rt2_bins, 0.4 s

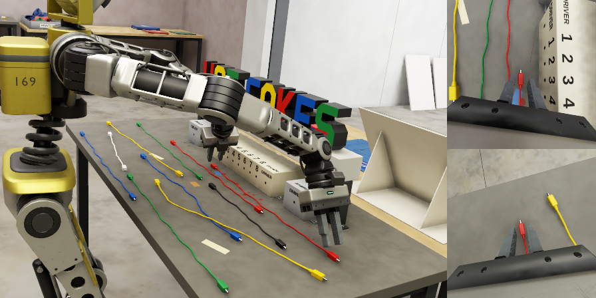R 553 -487 43, 4 -50 -87, -100 -8 0, 22. L 499 93 45, 10 49 -86, 99 -9 7, 26. Base. Camera -99 -1275 557, 40 87 -31, 92 -39 8

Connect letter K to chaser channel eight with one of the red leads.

0 129 127 111 128 128 128 203 128 130 111 128 128 128 196 128 128 128
